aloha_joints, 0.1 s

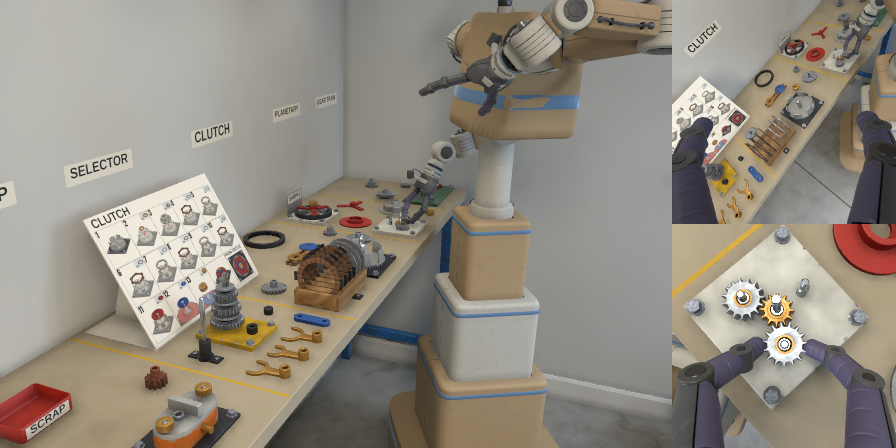R joints -44 -5 -5 115 -2 -43 74, 194 -201 894, 47 14 -87, 29 -96 0, 33, tips 0 -24 146, 0 25 146. L joints 71 119 -63 122 -45 57 129, 247 386 1342, 36 -77 -53, -92 -21 -32, 126, tips 0 75 146, 0 -74 147. Torso joints 728. Base. Camera 633 1641 1511, -10 -94 -32, -99 11 0
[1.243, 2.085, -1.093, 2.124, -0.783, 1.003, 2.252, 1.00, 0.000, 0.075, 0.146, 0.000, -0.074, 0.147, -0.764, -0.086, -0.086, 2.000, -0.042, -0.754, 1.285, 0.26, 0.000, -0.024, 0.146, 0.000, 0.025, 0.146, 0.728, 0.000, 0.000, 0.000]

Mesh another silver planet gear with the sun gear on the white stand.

[1.243, 2.085, -1.093, 2.125, -0.783, 1.002, 2.252, 1.00, 0.000, 0.075, 0.146, 0.000, -0.074, 0.147, -0.759, -0.086, -0.084, 1.984, -0.043, -0.743, 1.285, 0.15, 0.000, -0.008, 0.140, 0.000, 0.001, 0.138, 0.728, 0.000, 0.000, 0.000]
